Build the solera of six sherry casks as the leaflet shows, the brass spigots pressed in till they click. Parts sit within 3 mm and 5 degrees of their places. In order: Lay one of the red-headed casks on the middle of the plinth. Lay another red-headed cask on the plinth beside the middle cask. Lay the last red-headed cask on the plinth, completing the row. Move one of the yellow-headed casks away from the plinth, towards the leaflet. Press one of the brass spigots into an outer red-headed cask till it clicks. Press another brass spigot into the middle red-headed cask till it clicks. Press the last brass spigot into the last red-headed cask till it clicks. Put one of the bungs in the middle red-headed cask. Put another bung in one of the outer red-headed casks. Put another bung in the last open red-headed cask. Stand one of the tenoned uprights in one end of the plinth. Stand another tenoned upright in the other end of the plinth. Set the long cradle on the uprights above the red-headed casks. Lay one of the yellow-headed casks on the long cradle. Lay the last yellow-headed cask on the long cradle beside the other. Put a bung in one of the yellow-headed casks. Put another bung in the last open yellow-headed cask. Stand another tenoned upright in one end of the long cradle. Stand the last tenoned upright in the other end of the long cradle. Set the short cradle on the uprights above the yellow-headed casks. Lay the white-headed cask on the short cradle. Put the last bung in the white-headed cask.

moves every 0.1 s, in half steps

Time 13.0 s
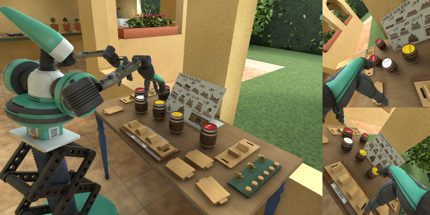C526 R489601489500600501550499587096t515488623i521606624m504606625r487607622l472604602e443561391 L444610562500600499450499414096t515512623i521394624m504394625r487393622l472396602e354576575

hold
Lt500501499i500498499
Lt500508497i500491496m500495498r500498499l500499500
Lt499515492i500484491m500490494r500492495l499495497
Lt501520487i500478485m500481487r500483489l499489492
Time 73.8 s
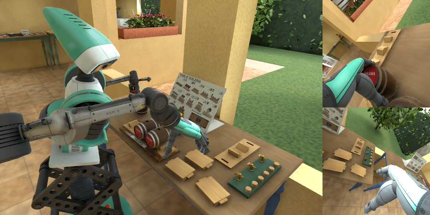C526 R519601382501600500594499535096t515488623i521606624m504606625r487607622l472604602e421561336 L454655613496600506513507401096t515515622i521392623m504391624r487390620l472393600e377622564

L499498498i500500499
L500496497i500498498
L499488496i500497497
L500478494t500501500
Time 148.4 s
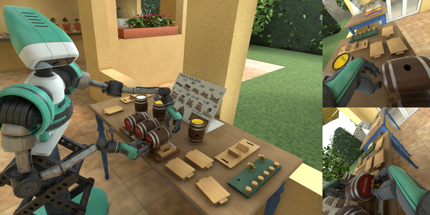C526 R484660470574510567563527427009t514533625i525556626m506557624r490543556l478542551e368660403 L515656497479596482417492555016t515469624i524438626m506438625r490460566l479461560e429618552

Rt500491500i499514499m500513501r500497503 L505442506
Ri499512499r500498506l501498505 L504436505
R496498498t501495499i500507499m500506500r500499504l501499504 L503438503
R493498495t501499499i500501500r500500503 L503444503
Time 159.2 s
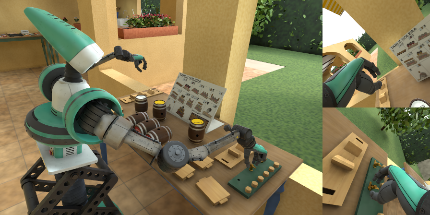C526 R609664443507599489589499545030t515525624i524569626m506570625r490540566l478539560e511618394 L469599597525590535432542440016t515469624i524438626m506438625r490460566l479461560e361600564

R502516499
R499510498
R499506498
R500502500
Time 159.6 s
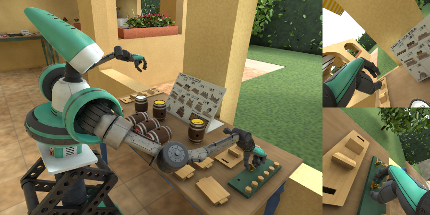C526 R609667442507599489589499545030t515525624i524569626m506570625r490540566l478539560e511619394 L469599597525590535432542440016t515469624i524438626m506438625r490460566l479461560e361600564

hold
hold
Rt500502500i500496500m500497500
Rt500504500i500494500m500495500
Ri500494500m500495500
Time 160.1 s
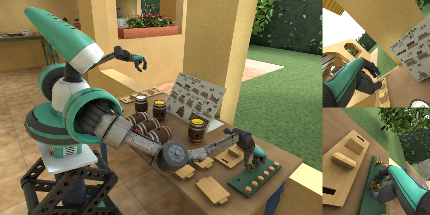C526 R609667442507599489589499545026t515526624i524566626m506567625r490540566l478539560e511619394 L469599597525590535432542440016t515469624i524438626m506438625r490460566l479461560e361600564

Rt500504500i500494500m500495500
Rt500503500i500494500m500495500
Rt500503501i500494500m500495500
Rt500503501i500494500m500495500
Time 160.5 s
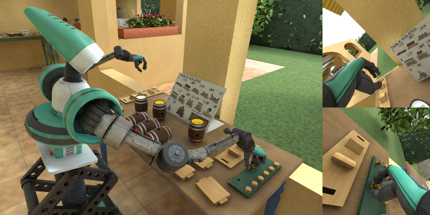C526 R609667442507599489589499545015t515530624i524559626m506561626r490540566l478539560e511619394 L469599597525590535432542440016t515469624i524438626m506438625r490460566l479461560e361600564

Rt500504500i500494500m500495500
Rt500506500i500494500m500495500
Rt500507500i500495500m500495500
Rt500501499i500498499
